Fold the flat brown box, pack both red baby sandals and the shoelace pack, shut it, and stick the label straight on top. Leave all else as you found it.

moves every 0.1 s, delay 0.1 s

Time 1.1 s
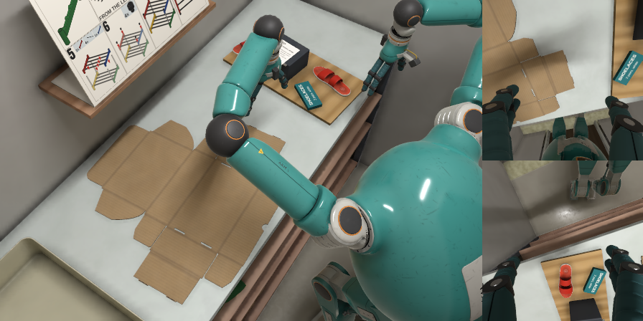C556 R607755501500600500423500437126t500425646i512574647m488574647e679713514 L518748475500600500578500563126t500575645i512426647m488426647e493703406

hold
R500497500 L500497500e498502501
R500491500e498500504 L500490499e496504504
R500483499e496498506 L500483499e495502505
R501477500501500500500e495493506 L500477500e497497506
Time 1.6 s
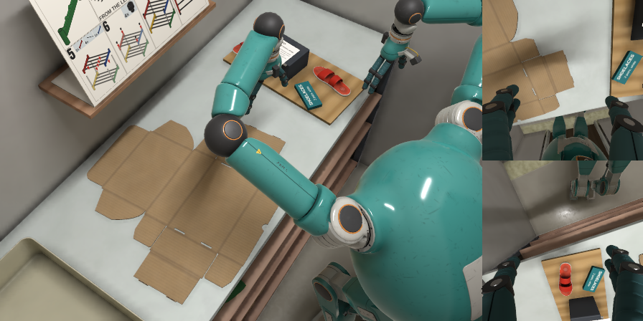C556 R607753501500600500423500437126t500425646i512574647m488574647e678713514 L518745475500600500578500563126t500575645i512426647m488426647e492703406

R501473500e495488504 L501473500e500492506
R500477500e496487503 L501476500501500501500e501490504
R500480499e497487502 L500480500e501489502
R500481500e498487501 L500481499500500500500e501487501
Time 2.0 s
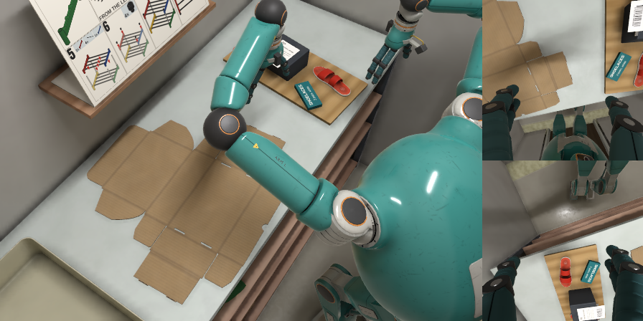C556 R607742501499600501423500437126t500425646i512574647m488574647e676708516 L518734475499600501578500562126t500575645i512426647m488426647e492700408

R500481500e498487501 L500482499e502487501
R500483500e498488501 L500483500e502488502
R500482500e497489502 L500482500e503488502
R499484500e497490502 L500484501e503489502
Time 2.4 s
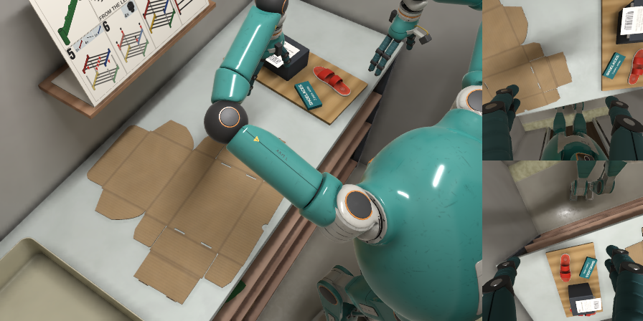C556 R607734501499600501423500437126t500425646i512574647m488574647e675703517 L518726475500600501578500562126t500575645i512426647m488426647e492695409

R499490501499500500500e497493502 L499491501499500500500e502493502
Re499499502 L499499501499500499500
R499501501 L499503501
hold
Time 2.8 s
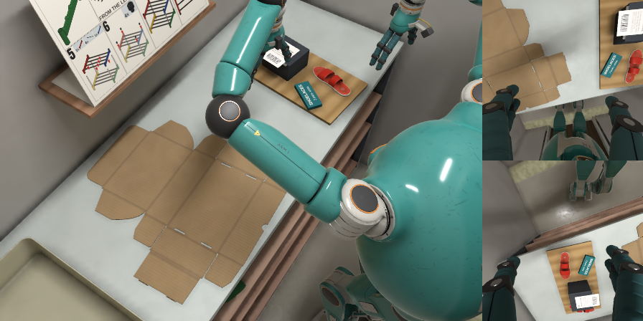C556 R607730501500600500423500437126t500425646i512574647m488574647e674699517 L518723475501600500578499562126t500575645i512426647m488426647e493691410

R500498500
hold
hold
B498503503
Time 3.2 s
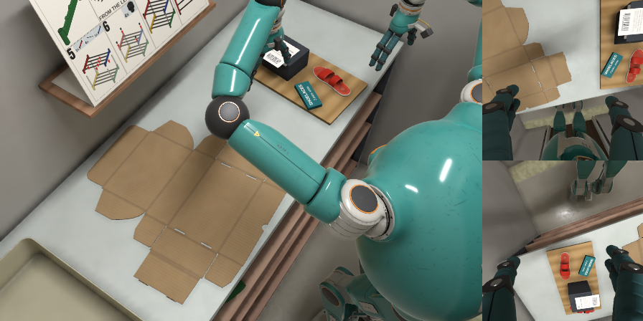C556 R607730501499600500423500437126t500425646i512574647m488574647e674700518 L518723475501600500578499562126t500575645i512426647m488426647e493692410

B496508509
B492515516
B489521523
B486526529
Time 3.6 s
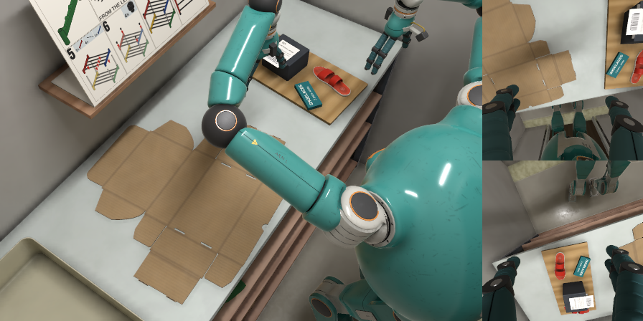C556 R601730496499600500425499434126t500425646i512574647m488574647e669700516 L513723468500600500576500565126t500575645i512426647m488426647e491692403

B484530533
B482533536
B481534537
B481534538
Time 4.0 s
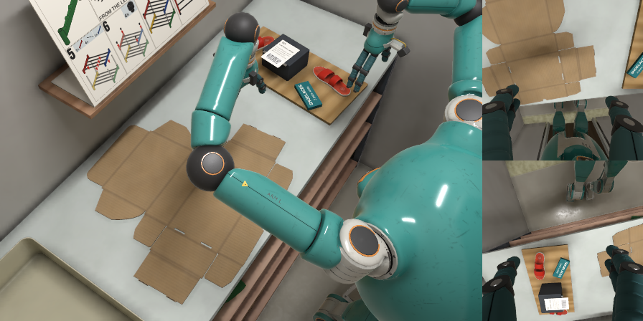C556 R585730480499600500432500427126t500425646i512574647m488574647e652700507 L500723442500600500569499573126t500575645i512426647m488426647e485692378

B482532537
B483530534
B485527530
B488522525
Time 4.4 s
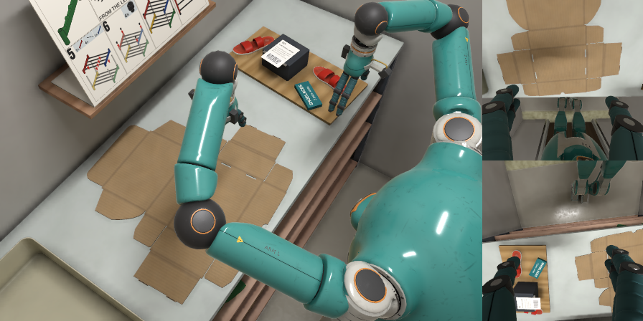C556 R570730461499600500440500420126t500425646i512574647m488574647e633700495 L490723414500600501561499580126t500575645i512426647m488426647e482692348

B491517519
B494511512
hold
hold
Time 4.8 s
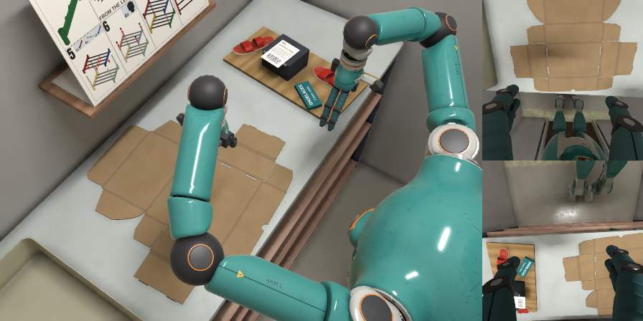C556 R564730451499600500444500417126t500425646i512574647m488574647e623700488 L486723401500600501556499583126t500575645i512426647m488426647e482692332

hold
hold
hold
hold
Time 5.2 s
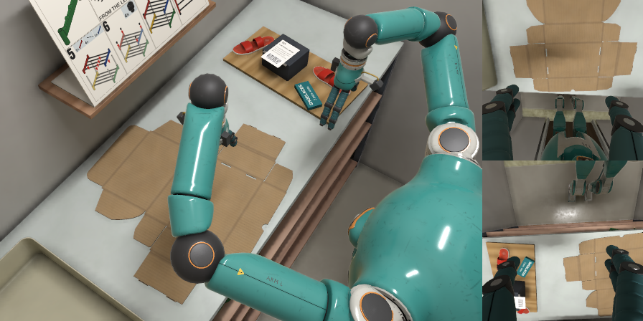C556 R564730452499600500444500417126t500425646i512574647m488574647e623700488 L486723402500600501557499582126t500575645i512426647m488426647e482692332

hold
hold
hold
R498500500500501501500
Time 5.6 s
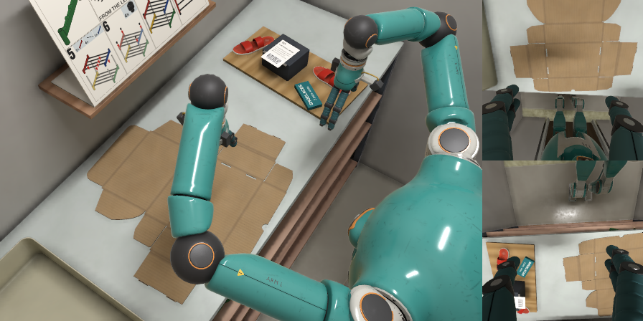C556 R564730452499600500444500417126t500425646i512574647m488574647e623700488 L486723402500600501557499582126t500575645i512426647m488426647e482692332

R494501501500503502500
R490503502500505504500
R485504503500507506500
R481504504500510507500e500499500
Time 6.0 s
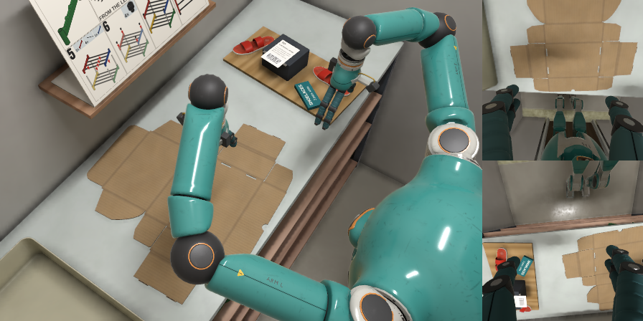C556 R561731453495600500440497420126t500425646i512574647m488574647e623701488 L486723402500600501557499582126t500575645i512426647m488426647e482692332

R477505506500512509500
R473505508500513511500
R469505509500515513500e499500500
R465504511500516515500e500499500
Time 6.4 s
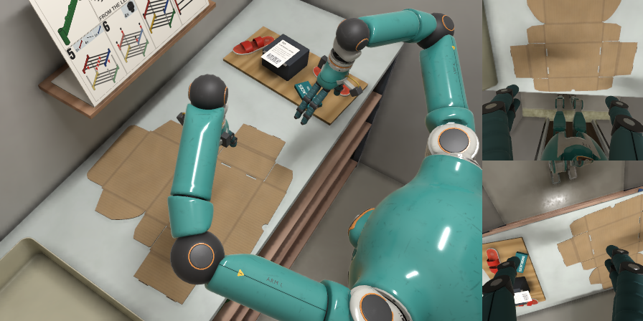C556 R549733456481598502427488432126t500425646i512574647m488574647e622701488 L486723401500600501557499582126t500575645i512426647m488426647e482692332

R462502513500517517500e499502501
R460502515499517519500e498502500
R458499517498517520500e499500500
R457497518498516522500e498501500
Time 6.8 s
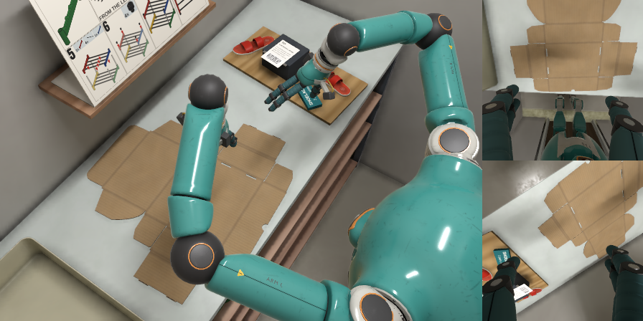C556 R532734462458590509418467453126t500425646i512574647m488574647e621701488 L486723402500600501557499582126t500575645i512426647m488426647e482692332

R456494518498515524500e499503501
R457493518497513525500e498502500
R458490517496511525500e499503501
R459487514495508526500e497504501
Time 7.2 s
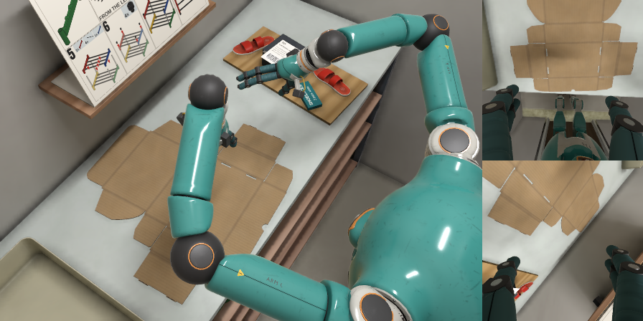C556 R512731470433572517427438472126t500425646i512574647m488574647e620702488 L486723402500600501557499582126t500575645i512426647m488426647e482692332

R462487509495505526500e497504501
R466487503494501526500e497502500
R470489497494496524500e499504501
R474490491494491522500e499504501
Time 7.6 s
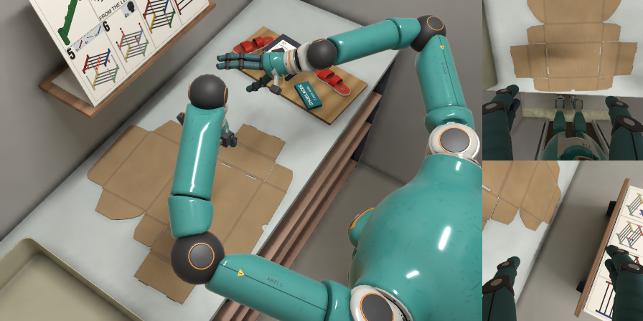C556 R496725472411544516454413481126t500425646i512574647m488574647e618703488 L486723402500600501557499582126t500575645i512426647m488426647e482692331

R479494483495487519500e497504501
R485498476496484515500e495503500
R489503471499480511500e493503500
R493507467503477508500e491504500
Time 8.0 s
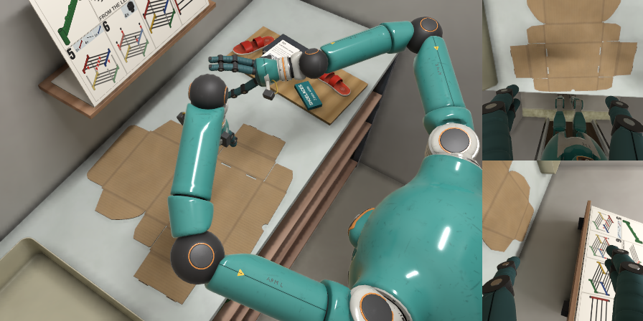C556 R488723464402521494481404481126t500425646i512574647m488574647e617705489 L486723402500600501557499582126t500575645i512426647m488426647e482692332

R497511466508475506500e490505500
R499516467513475504500e488505500 Le499500500
R500518469518475504500
R500521472524475504500
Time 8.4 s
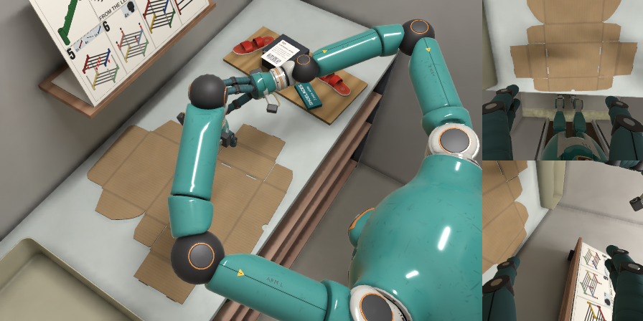C556 R487728449409517462498407464126t500425646i512574647m488574647e612707489 L486723402500600501557499582126t500575645i512426647m488426647e482692332

R499521478528476505500e482506498
R498523485531478506500e479506497
R496525492533479507500e478506496
R494526497534480507500e479508496
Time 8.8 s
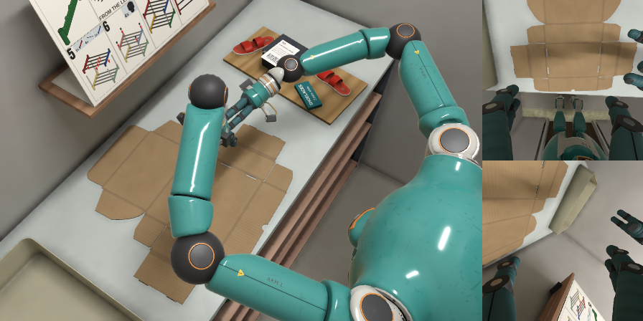C556 R487739440425532442523431432126t500425646i512574647m488574647e604709488 L486723402500600501557499582126t500575645i512426647m488426647e482692331

R492526504534482506500e479506495
R492528510534483505500e478505494
R491525515533484504500e481505494
R492527519532486502500e481507494
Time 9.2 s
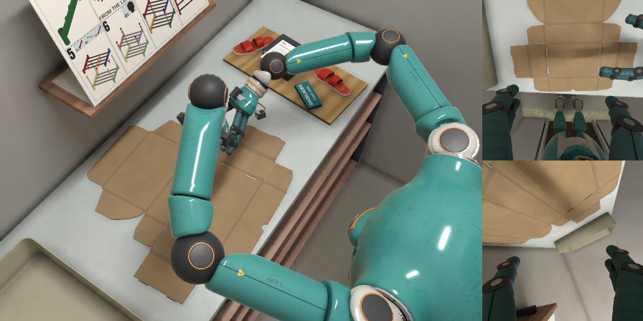C556 R484751442437555445550474417126t500425646i512574647m488574647e595712486 L486723402500600501557499582126t500575645i512426647m488426647e482692331

R492527523530488500500e480505493
R492522526529489499500e483505493
R493521528528490498500e484506493
R494519529526492496500e483505492
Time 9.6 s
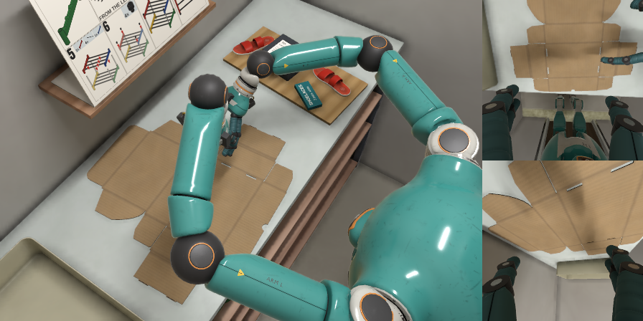C556 R481762453447576463565509425126t500425646i512574647m488574647e587715483 L486723402500600501557499582126t500575645i512426647m488426647e482692332

R495515529524494496500e486503493
R497513529522495495500e487504493
R498511528520495495500e487504493
R498508526518496495500e488503493
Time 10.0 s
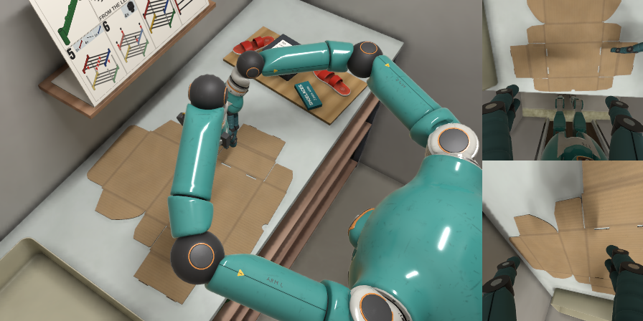C556 R479769467455588487574529439126t500425646i512574647m488574647e581717480 L486723402500600501557499582126t500575645i512426647m488426647e482692332

R500508524516497495500e490504495
R501505522514498495500e491504495
R501503520512499495500e493503495
R501502516511499496500e494501496
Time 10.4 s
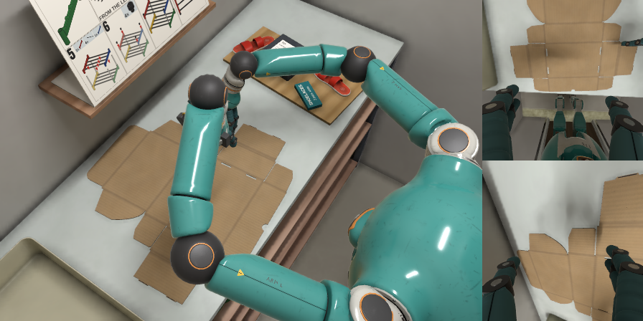C556 R479771477462592506579536450126t500425646i512574647m488574647e577719477 L486723402500600501557499582126t500575645i512426647m488426647e482692332

R501503513509499496500e494502496
R500500510507499497500e496501497
R501500508505500498500e498501498
R501501505
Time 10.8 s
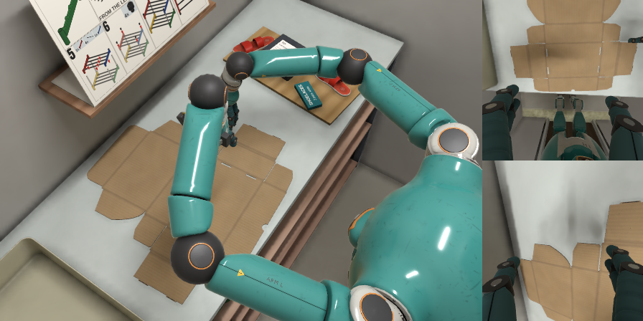C556 R480772483467593516581537455126t500425646i512574647m488574647e574720475 L486723402500600501557499582126t500575645i512426647m488426647e482692332

R500499502501500500500
hold
hold
hold
Rt500506500i500494500m500494500 L497503500501498500500t500494500i500506500m500506500
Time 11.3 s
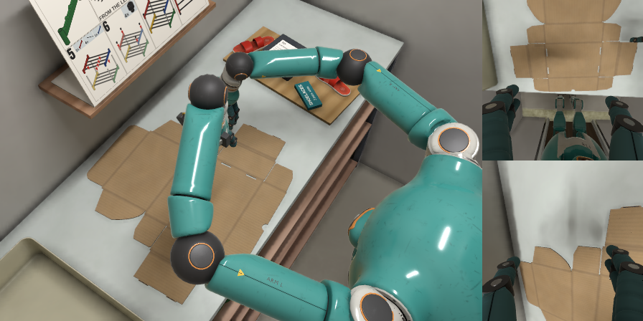C556 R480772484467593518581538456126t500425646i512574647m488574647e574720475 L486723402500600501557499582126t500575645i512426647m488426647e482692331

R500501500t500512500i500488500m500488500 L492506500502495501500t500488500i500512500m500512500e499498493
Ri500489500m500489500 L484511499503490501500t500488500i500512500m500512500e498498488
R500502500t500510499i500489499m500489499 L479515499505486501500t500490500i500511500m500511500e496502485
Rt500507500i500489500m500489500 L475519498506484501500t500493500i500511500m500511500
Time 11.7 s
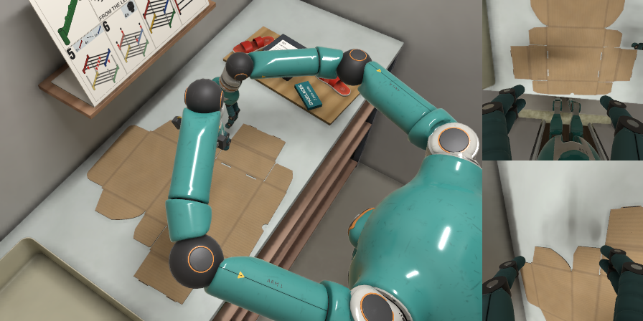C556 R480772484467593518581538456111t500435646i512563647m488563647e574720475 L483726402499600503550497587111t500565646i512437647m488437647e481691329

R500501500t500506500i500489500m500489500 L474519498506483502500t500495500i500511500m500511500
R500502500t500505500i500488500m500488500 L474520499506482502500t500495500i500511500m500511500
Rt500506500i500489500m500489500 L474520499506483502500t500494500i500511500m500511500
R500502500t500507500i500490500m500490500 L474520499506483502500t500492500i500510500m500510500
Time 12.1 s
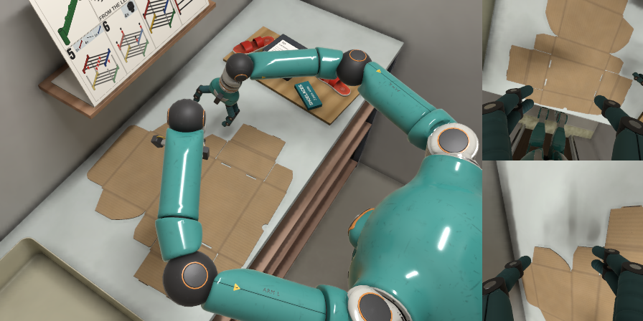C556 R480773484467593518581538456091t500443646i512551647m488551647e574720475 L472734401496599512526490596091t500557646i512449647m488449647e479695322

R500502500t500508500i500495500m500495500 L474519499506483502500t500492500i500504500m500504500
R500502500t500509500i500497500m500497500 L474520499506483502500t500491500i500504500m500504500
R500502500t500506500i500499500m500499500 L474520498506483502500t500491500
R500502500t500504500i500493499m500493499 L474519498506482501500t500496499i500507499m500507499
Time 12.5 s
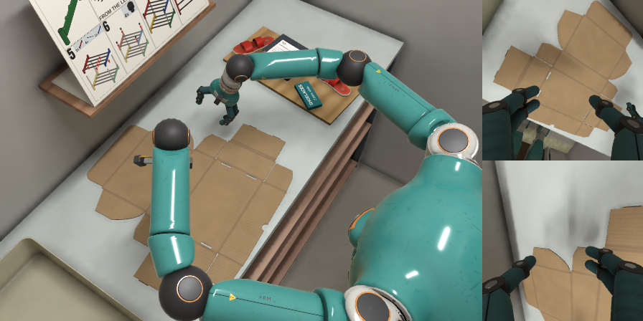C556 R480774484467593518581538456074t500452646i512542647m488542647e574721475 L460742401489598518502482598074t500548646i512457647m488457647e477700318

R500502499t500500499i500499500m500499500 L474519499506482501500t500501500i500501500m500501500
R500502499t500503500 L474520499506483502500t500497500i500502500m500502500
R500502500 L474520499506483502500t500498500i500498500m500498500
L474520499506483502500
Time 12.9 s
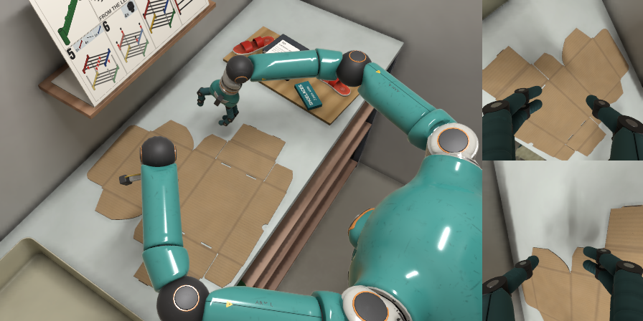C556 R480775484467593518581538456068t500455645i512540647m488540647e574721475 L449751401482596523476473593067t500545646i512461647m488461647e476705315

R500502500 L475519499506483502500
R500502500 L475520499506483502500
R500502500 L475520499506483502500
R500502500 L475520499506483502500
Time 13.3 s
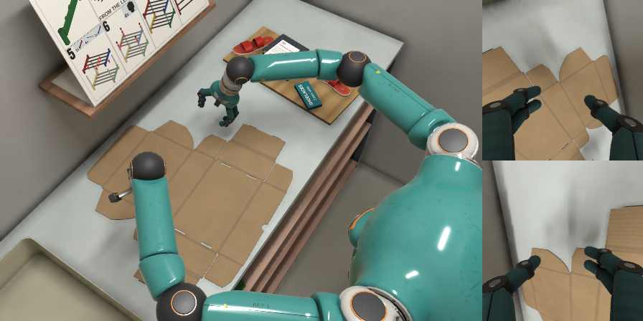C556 R480776484467593518581538456066t500458646i512541647m488541647e574722475 L437759401474593526454464581066t500542646i512459647m488459647e475710314

R500502500 L474519499506482502500
R500502500 L474520500506482502500
R500502500 L475520500506483502500
R500502500 L476519499505484502500
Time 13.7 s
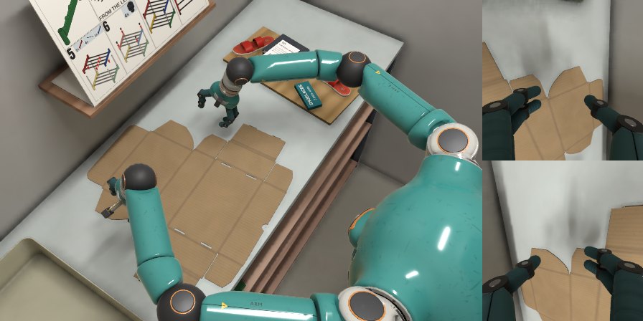C556 R480776484467593518581538456066t500458646i512541647m488541647e574722475 L426768401465590526436456563066t500542646i512459646m488459646e474715316

R500501500 L478517499505485502500
R500501500 L483513499504489502500
R500501500 L490508500503493501500
L495504500
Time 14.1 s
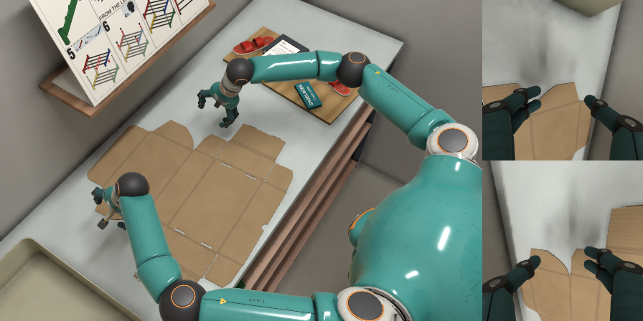C556 R480777484467593518581538456066t500458646i512541647m488541647e574722475 L416775400457587524425451544066t500542646i512459646m488459646e474720319

hold
hold
hold
hold
R501504500 L501504501
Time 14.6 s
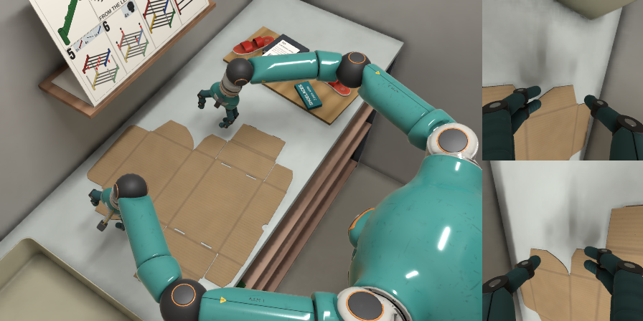C556 R480777484467593518581538456066t500458646i512541647m488541647e574722475 L415776400456587524424450542066t500542646i512459646m488459646e474720320

R502509501 L502509503
R504518503500501500500 L503517505
R506524504 L503523507
R506524504 L503524507
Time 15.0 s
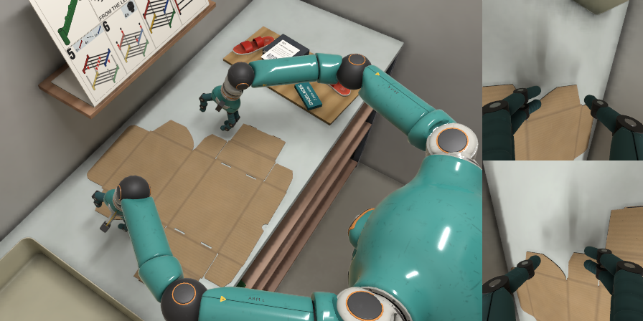C556 R481783485467593518581538455066t500458646i512541647m488541647e575724476 L416781402457587524424450542066t500542646i512459646m488459646e475722321

R505521503 L503521506500501500500
R502516501500501500500 L501516503
R501511500 L501512501
R500506500500500500500 L500507500
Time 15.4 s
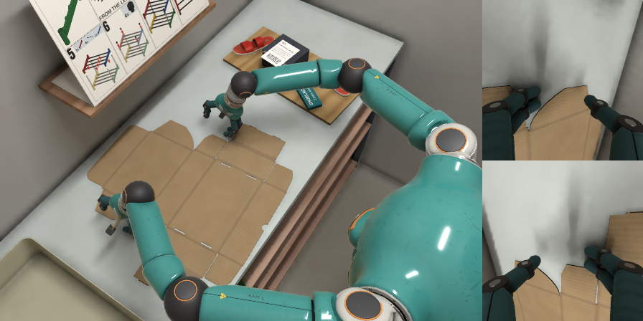C556 R483791486467593518581538454066t500458646i512541647m488541647e576729477 L417789404457587525424450542065t500542646i512460646m488460646e475727324

R500504500 L500506500
L500506500i500498501m500497501
R499503500 Li500497501
Li500496501m500496501
Ri500502500 Li500495501m500494501
Rm500502500 Li500494501
L500505502m500493501
R500502499 L502505503i500493501m500493501
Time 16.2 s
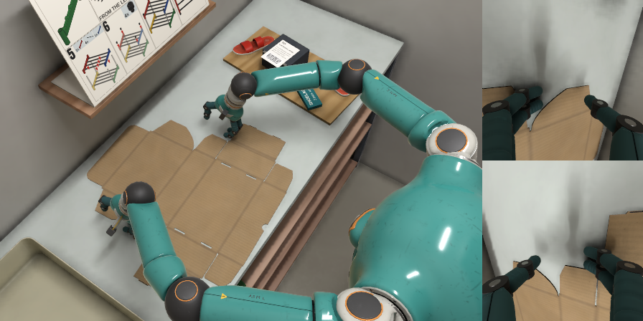C556 R483792486467593518581537455065t500458646i512540646m488540647e576730476 L417790404457587525424451543063t500542646i512462646m488462646e475727324

R501502497 L506504506i500493501m500492501
R501501496i500503501 L509503508i500492501
R502500495 L510502509m500491501
R504500496m500503501 L511502510i500492501
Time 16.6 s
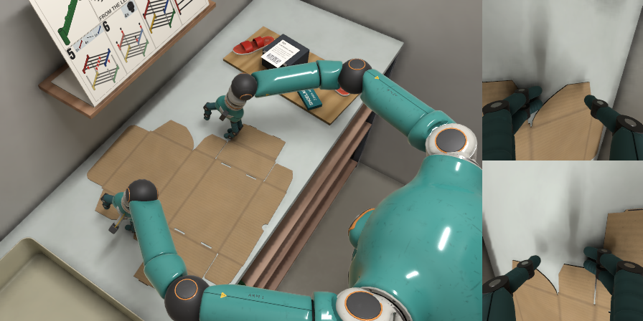C556 R483792485467593518581538455065t500458646i512540646m488540646e577730477 L419790406457587524424450543064t500542646i512461647m488461646e475727324

R509500498500501500500i500503500m500501500 L513502509m500492501
R515500501i500503500 L515503508500501500500
R521501502500502500500 L517503508500502500500i500495500
R525501503500503500500 L520503509500503500500m500494500
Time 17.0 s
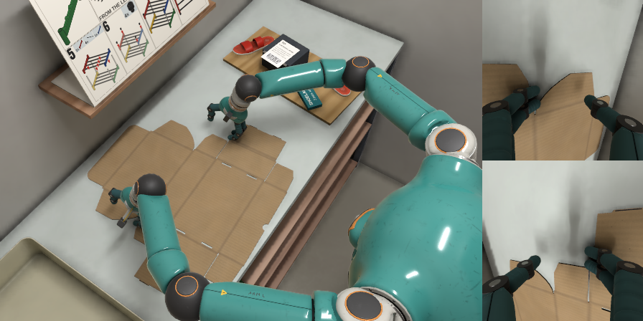C556 R487791483467593519581538454067t500458646i512541647m488541647e580729479 L424789409457587525425450543067t500542646i512458647m488458647e475727326

R527501503500503500500 L521504510500503500500
R526501503499503500500 L521504510500503500500i500497500m500495500
R524501503 L520504509
R521501503500502500500 L518503508500502500500
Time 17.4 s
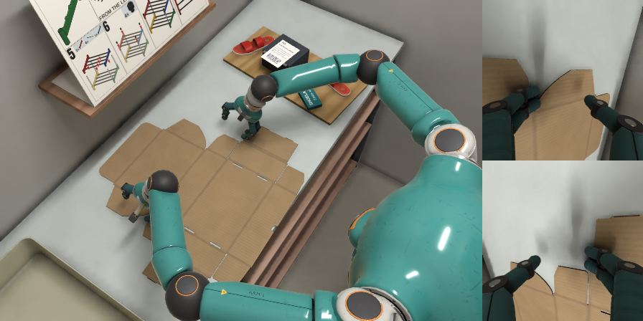C556 R498791485468593520578538450066t500458646i512541647m488541647e590728484 L432789413458587526427450546067t500542646i512457647m488458647e476727326

R515501502m500500501 L514503507i500497499m500495499
R509501501500501499500m500500501 L510503505i500498499
R504501501m500500501
Rm500500499 L503503501501501500500
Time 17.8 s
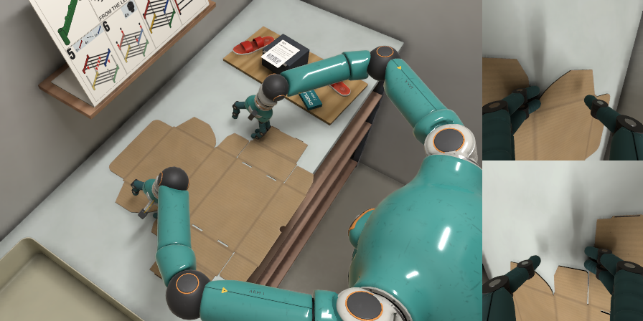C556 R505791485469593521577538449066t500458646i512541647m488541647e596727486 L437789415458587527428450548067t500542646i512458647m488458647e476727327

hold
Ri500502500 Li500499500
R500499500m500501500 L501501500499500499500
R502492499498499497500 L504494494497500495500
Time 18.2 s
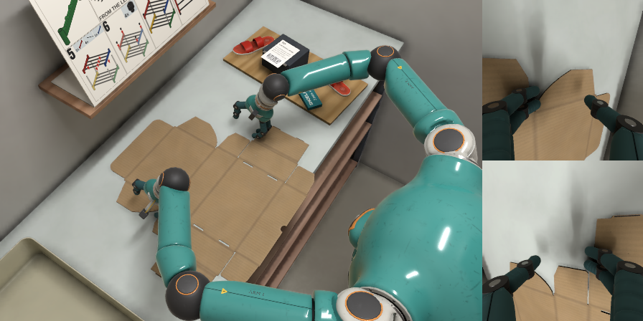C556 R506791485469593521577537449066t500458646i512541647m488540646e597727486 L437789415458586528428450548067t500542646i512458646m488459646e476727326

R504484498495499493500i500501500 L508486485494501491500i500500501
R507484495492498487500i500499500 L512485473490502485500i500501501m500500501
R510492493490497483500i500498500 L516492465486502480500i500502500m500504500
R511495493489497481500 L518496463484502477500i500502500
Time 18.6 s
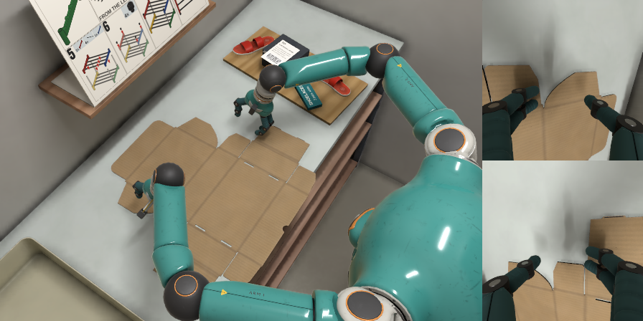C556 R508787484479597514582525448067t500458646i512543647m488541646e594724486 L441785409470593520423464553069t500542646i512457647m488454646e475723324

R512496493488497480500 L519497463483503477500
R511496492488497481500 L518497463484503478500m500502500
R510496493490497483500 L516497466485503479500
R508498495493498487500 L512498474489502484500
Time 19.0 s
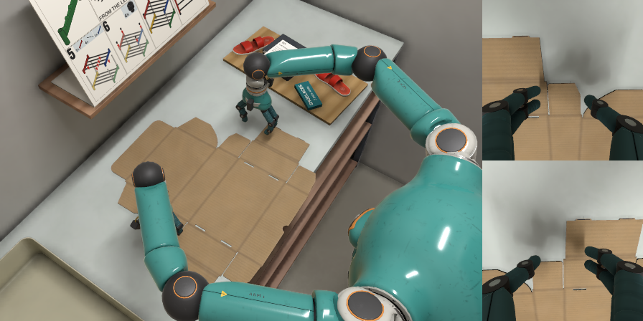C556 R514785481507600496586492450067t500458646i512541647m488541646e584723482 L449784392503600497421504561066t500542646i512459647m488458646e475721324

R505499497495499492500 L508499484493501490500
R503500499498499496500 L505500492496500495500
hold
R500501500500500500500
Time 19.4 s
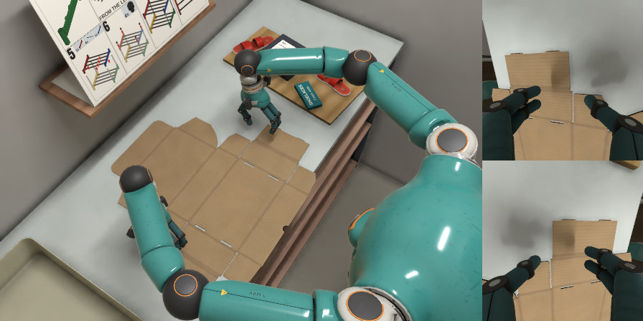C556 R517784479521597488585476453067t500458646i512541647m488541646e579723478 L454783384519597485424524561066t500542646i512459647m488459646e475722325

hold
L499501500
R499504499 L499504499
R497508498 L499508497
R495514497500499500500 L499514495500499500500
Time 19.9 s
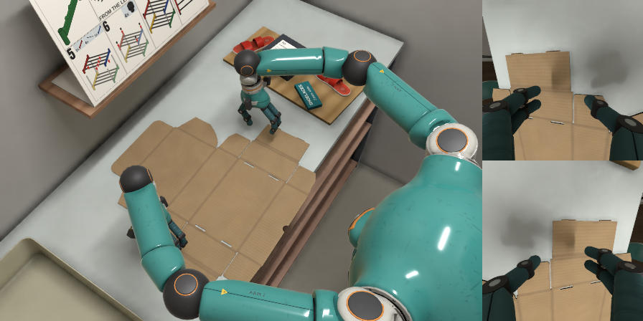C556 R516784479521597488585476454067t500458646i512541647m488541646e578724478 L453784384519597485424524560066t500542646i512459647m488459646e475722325

R494518496 L498518494
R496518496500499500500 L499518496
R497514498 L500514498
R499509499 L500509500
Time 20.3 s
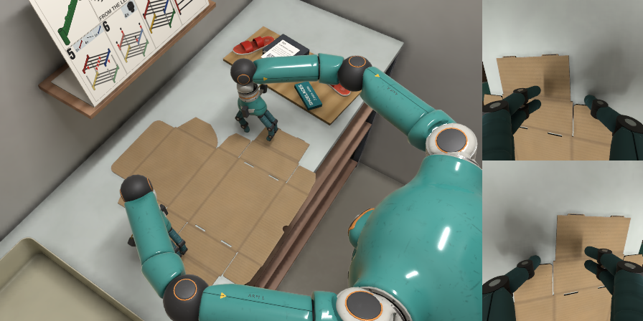C556 R514791477521597489586476455067t500458646i512541647m488541646e576727477 L453790382520597485424525560066t500542646i512459647m488459646e475725324

R500505499 L500506500
R500504499
R500504500
Lt500502501
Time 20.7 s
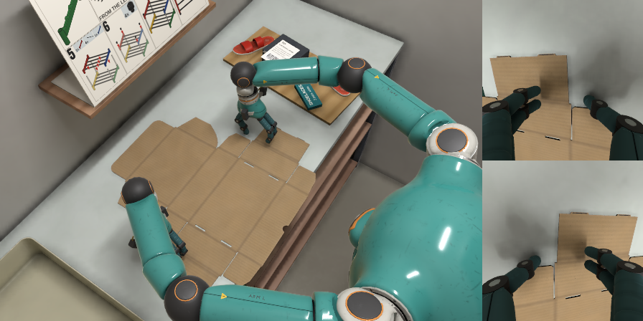C556 R514793477520597489586477454066t500458646i512541647m488541646e576728476 L453792382519597486423523560064t500540645i512459647m488459646e475726324

L501505499t500503501
Rt500499500
R500503499 L502504500t500504501
R499502497 L502503501
R498501496 L503502503
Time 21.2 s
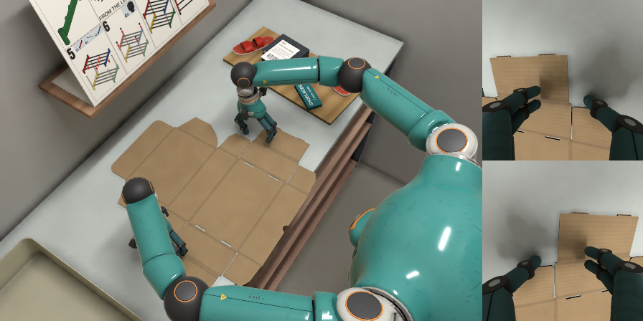C556 R514793477520597489586477454066t500459645i512541647m488541646e576728476 L453792382518597486423523560065t500541645i512459647m488459646e475726323

R497501494 L504501505499500499500t500504500
R497501494 L505501506
R497501494 L504501506
R497501496t500498500 L503501505
